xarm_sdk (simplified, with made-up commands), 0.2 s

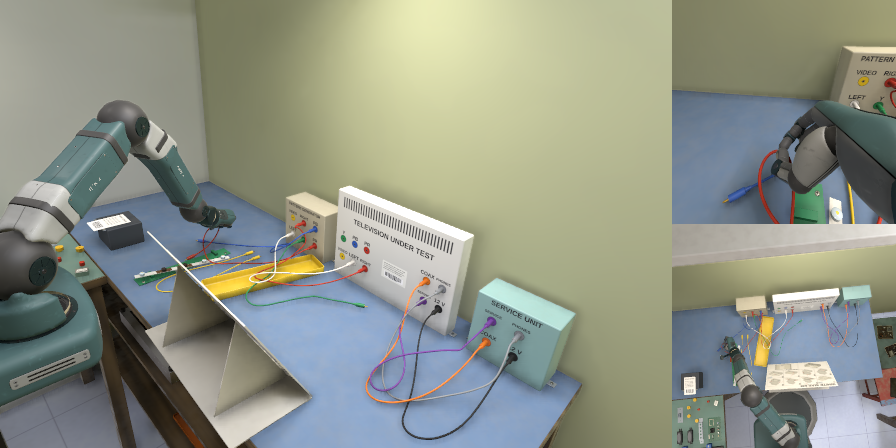R 632 396 71, 11 64 -76, 99 -16 1, 0, tips 18 40 106, 19 53 109, 7 44 66. Base. Camera 16 -795 720, 63 65 -43, 73 -68 5
arm.set_servo_cartesian([632.0, 395.5, 71.3, 179.4, -40.8, 81.3])
arm.set_gripper_position(0)
arm.move_thumb(17.6, 39.5, 106.5)
arm.move_index(18.9, 53.0, 108.9)
arm.move_middle(6.6, 43.9, 66.2)
base.move(0.0, 0.0, 0.0)

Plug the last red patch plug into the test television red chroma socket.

arm.set_servo_cartesian([626.6, 392.8, 105.2, 179.2, -37.5, 83.6])
arm.move_thumb(17.9, 42.9, 104.9)
arm.move_index(19.4, 48.3, 105.9)
arm.move_middle(6.5, 44.0, 66.0)
